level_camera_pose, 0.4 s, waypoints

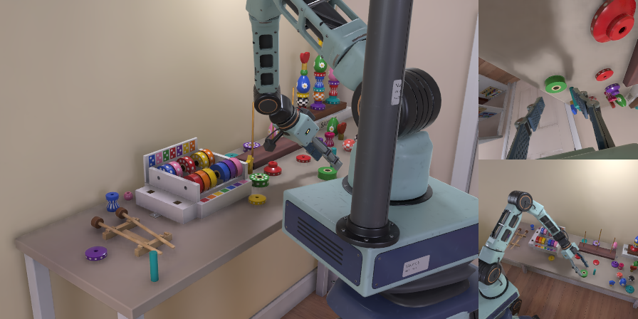R 237 534 1395, 60 71 38, -54 0 84, 69. Base. Camera 591, 0 36 93, 100 -1 0
R559634599560571538446500584069 B500500500

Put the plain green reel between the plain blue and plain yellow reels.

R559640599560571538446500584069
